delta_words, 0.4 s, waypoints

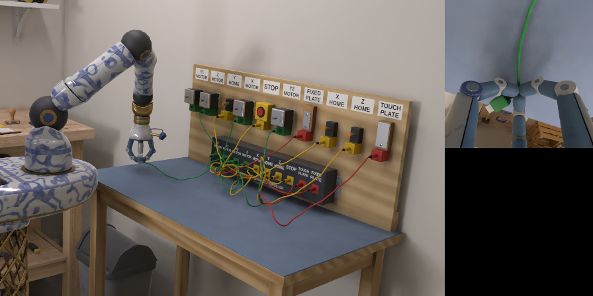R -268 550 2042, 0 100 0, -80 0 -60, 2, tips 0 -8 132, 8 4 132, -8 5 133. Base. Camera 582, 2 23 97, 100 -7 0

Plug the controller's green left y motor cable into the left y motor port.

R right 15 up 106 away 25 tipaway 3 cw 22 tipright 4 close 2t500507495i491495493m510494493 B500500500
